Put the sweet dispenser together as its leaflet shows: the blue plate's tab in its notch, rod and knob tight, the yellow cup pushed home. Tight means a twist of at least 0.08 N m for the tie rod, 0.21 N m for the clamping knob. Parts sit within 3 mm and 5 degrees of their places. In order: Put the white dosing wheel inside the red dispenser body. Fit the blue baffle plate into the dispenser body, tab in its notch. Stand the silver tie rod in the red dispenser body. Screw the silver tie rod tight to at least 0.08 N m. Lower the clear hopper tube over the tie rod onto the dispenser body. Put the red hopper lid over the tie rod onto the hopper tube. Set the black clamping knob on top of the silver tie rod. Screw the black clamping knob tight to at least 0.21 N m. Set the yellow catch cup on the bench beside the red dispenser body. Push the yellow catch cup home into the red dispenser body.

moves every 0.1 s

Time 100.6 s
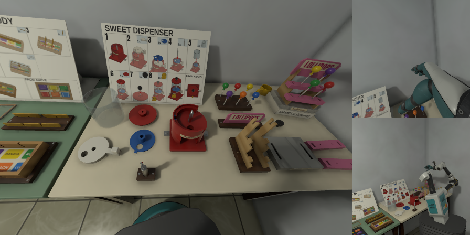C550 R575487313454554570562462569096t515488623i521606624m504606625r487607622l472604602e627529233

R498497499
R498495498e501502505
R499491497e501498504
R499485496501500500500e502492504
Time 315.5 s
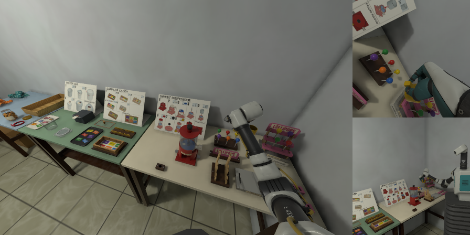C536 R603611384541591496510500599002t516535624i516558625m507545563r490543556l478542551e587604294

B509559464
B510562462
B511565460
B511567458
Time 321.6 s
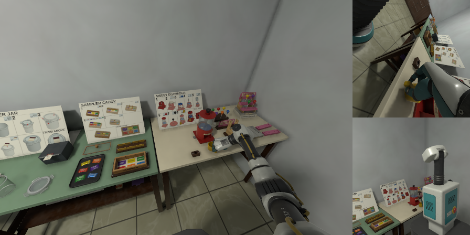C536 R568657379489591539403500475003t515534625i516559626m507545563r490543556l478542551e584606291

R500495499t500497500i499504500
R499487499t500490500i500510500m500500502r500499502l500499501
R499479499t500489500i500511500m500501504r500497503l500500503
R500475498t500492500m500499504r500498506l500499503
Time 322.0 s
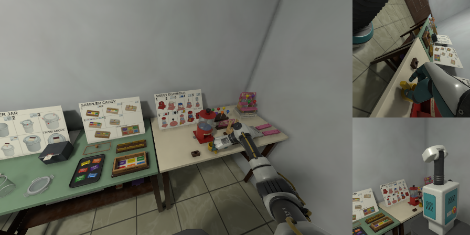C536 R568654379489591539403500475013t515527625i516566626m507545564r490542557l478541552e585605291

R500477498t500497500i499503500m500500506r500499504l501498506
R499484499m500500505
Rm500499505r500500502l500500503
Rm500500502r500500502l500500502
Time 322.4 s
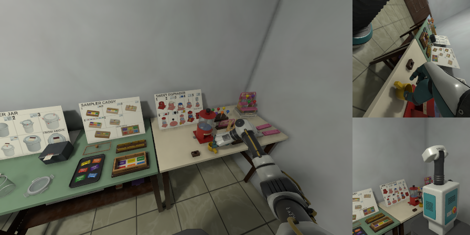C536 R568647379490591539403500475021t515522625i515572626m507545571r490540562l478539558e587603291

Rm500500502r500500502
Rm500500502r500500502
Rr500500502
Rr500500502
Rt500497501i501505501m499500504
Rt500486502i502515502m499502520
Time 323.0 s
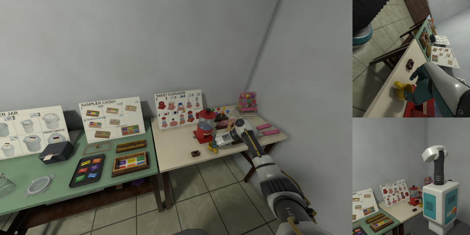C536 R568647379489591539403500475022t515521625i515573626m506544575r490540566l478539559e587603291

Rt500475501i505525501m497528544
Rt500472497i505527497m499552544
Rt500479496i507518496m500553526
Rm503537507
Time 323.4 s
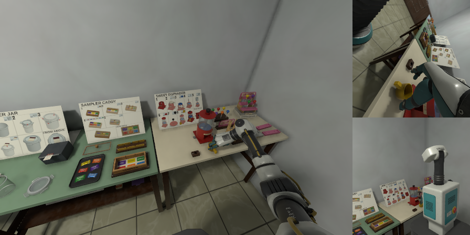C536 R568647379489591539403500475088t515492624i521600626m504590625r490540566l478539559e587603291

Rm502517500
hold
hold
R499497498497509499500t500514502i500495500m500491500
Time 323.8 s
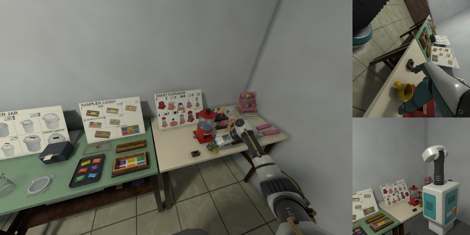C536 R568647379489591539403500475096t515488623i524601626m506606625r490540566l478539559e587603291

R498496498493519499500t500518502i500491500m500487500
R498495498489527499500t500516501i500493499m500488500
R498495499487531500500t500511500i500496498m500488500
R498495500486533501500t500512500i500493499m500488500
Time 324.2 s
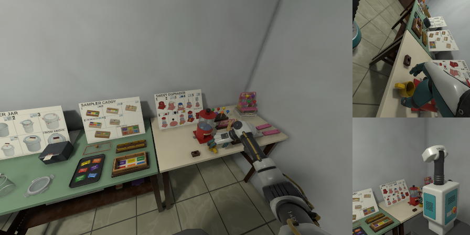C536 R568646378501596528400499507070t515507625i524592626m506591625r490540566l478539559e588605288

R498496499486534503500t500514500i500489500m500488500
R499496500487534505500t500512500i500489500m500488500
R500497500488534506500i500489500m500488500
R501497499488534508500t500502500i500490500m500495500
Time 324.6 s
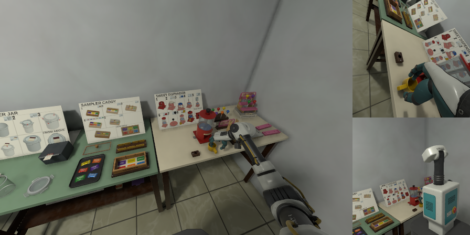C536 R568645378505599510411499546044t515520625i523580626m506577625r490540566l478539559e589607285

R501496499489534509500t500501500i500495500m500496500
R501496499490534510500i500499500m500499500
R501497499491533511500t500507498i500497499m500495499r500500499l501500499
R501497498493534512500t500503499m500499499r500499500l501500500
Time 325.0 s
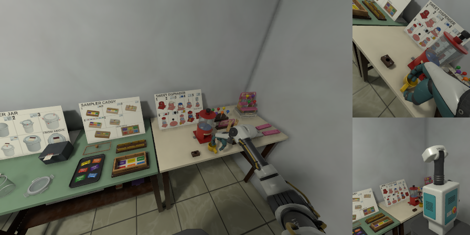C536 R568645377491599494446500584034t515523624i523573625m506571625r490540566l479539559e591607282

R502497498494534513500t500499500i500498500m500500501r500500501
R502497497496534514500m500502501r500500501
R502498496497534514500
R501498496499534514500
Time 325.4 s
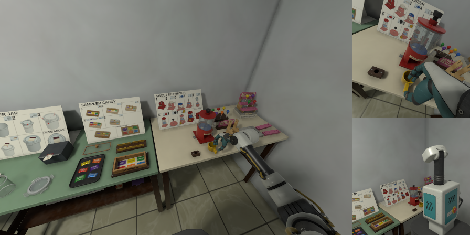C536 R568644377470595497489499599033t515523624i523571625m506572626r490540566l479539559e595608274

R501498496501534514500
R501498496503533514500
R500498495504533514500
R500498495505534514500
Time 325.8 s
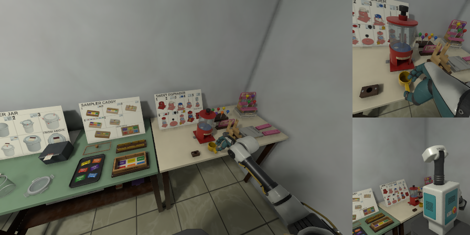C536 R569644376457589514529499596034t515522624i523571625m506572625r490540566l479539559e597610265

R499499494506534513500
R499499494508534512500
R498499495509533511500
R498498496510531509500
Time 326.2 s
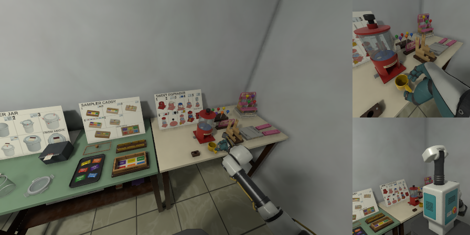C536 R569643375456577546573500569034t515522624i523571625m506572625r490540566l479539559e589619257

R497498496510528507500
R498498496509524505500
R498498497507520503500
R498499498506516502500
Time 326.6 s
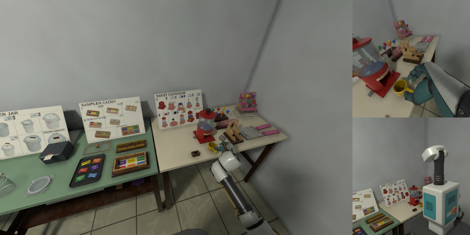C536 R569643375470567568591500541034t515522624i523571625m506572625r490540566l479539559e574628254

R498500498505513502500
R499502498504510502500
R499505498503508501500
R498511499502505500500
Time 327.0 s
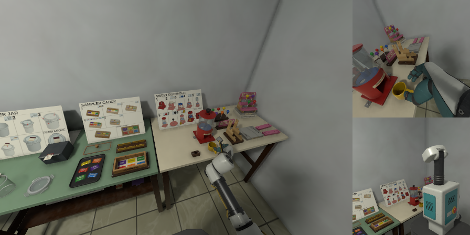C536 R569644374479563575597500526034t515522624i523571625m506572625r490540566l479539559e567630254

R498515499
R499511499
R500505499
hold
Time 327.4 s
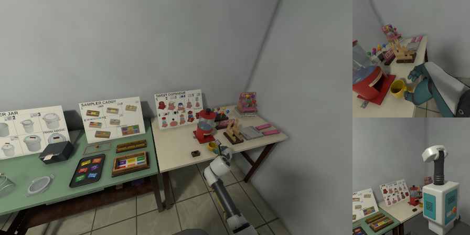C536 R569648374481562576597500524034t515522624i523571625m506572625r490540566l479539559e565631253

hold
hold
R499498500
hold
R499498501
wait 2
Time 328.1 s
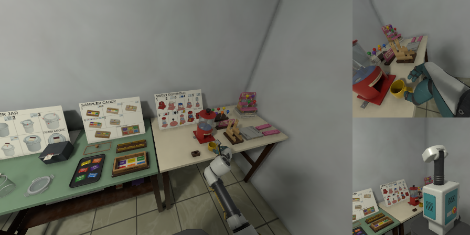C536 R569648375481562576597500524034t515522624i523571625m506572625r490540566l479539559e565631254

R499499500
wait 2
R499505502t500505500i500495500m500495500
R499512504501499501500
R498517506i500495500m500495500
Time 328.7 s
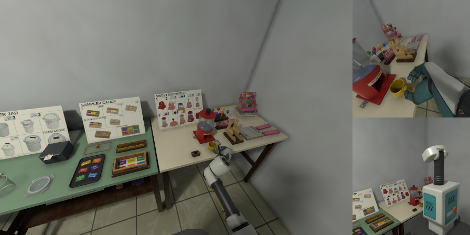C536 R569650375481562576597500525029t515525624i524568625m506569626r490540566l479539559e564631254

R498517506t500504500i500495500m500494500
R498515506i500495500m500495500
R498511504t500504500i500495500m500494500
R498505502t500504500i500495500m500494500
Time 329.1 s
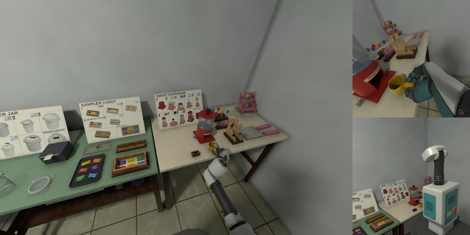C536 R568657378480561576597500525018t515529624i524562625m506562626r490540566l479539559e562632256

R499501500t500504500i500495500m500494500
Rt500504500i500494500m500494500
Rt500501499i500499499m500498499
Rt500508497i499497498m500497497r500500499
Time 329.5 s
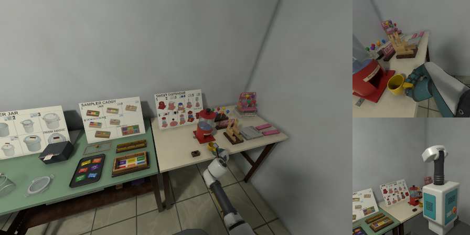C536 R568658378480561576597500525011t515531625i524557626m506557626r490540566l479539559e562632256

Rt501515495i499495497m500494496r500500497l500500497
Rt502518494i499492497m499492496
Rt502517495r500500497
Rr500500497l501500498
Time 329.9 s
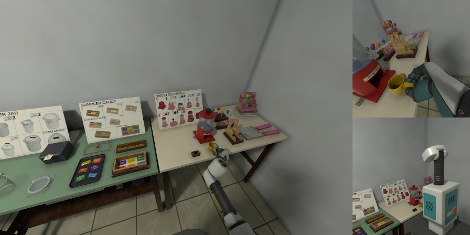C536 R568658378480561576597500525009t515533624i524557625m506557625r490540563l479539556e562632256

Rr500500497l501501498
Rr500500497l500501498
hold
Rr500501497l500500498
R499494499
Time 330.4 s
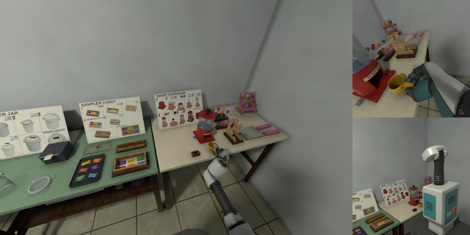C536 R568658378480561576597500525009t515533624i524557625m506557625r490540559l479540554e562632256

R499486499l500501498
R500481502500499500500r499501498
R501481508499497500500
R501487512
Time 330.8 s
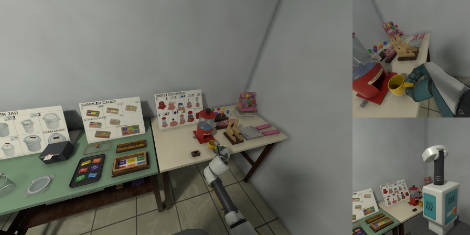C536 R569653379478562576596501527009t515533624i524557625m506557625r490541557l478541552e564631257

R499494515499498500500r500502499l500500499
R497501515
R495504515
R496504511
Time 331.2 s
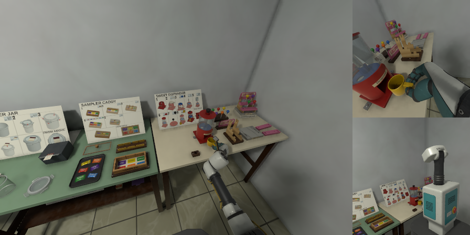C536 R568652385477563575596501529009t515533624i524557625m506557625r490543556l478541551e562630263

R497501506
hold
hold
hold
hold
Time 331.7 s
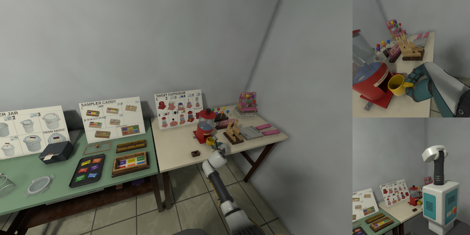C536 R567654387477563575596501529009t515533624i524557625m506557625r490543556l478541551e560630264

hold
R499498498
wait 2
R500499499
hold
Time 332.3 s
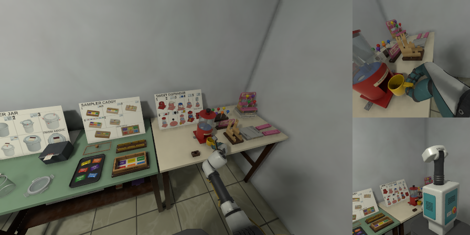C536 R567653387477562575596501529009t515533624i524557625m506557625r490543556l478541551e561630264

hold
R498500505501500500500
R496501511
R494501517
